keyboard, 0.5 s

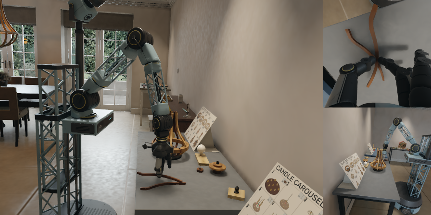R 25 609 1268, 1 100 0, 24 0 97, 4, tips 0 -15 175, 30 108 170, 0 12 177, -30 103 173. Base. Camera 674, 1 20 98, 100 -5 0

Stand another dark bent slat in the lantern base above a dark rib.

> a7 r5 s35 e39 x4 index 0 -7 4 ring 0 3 -2
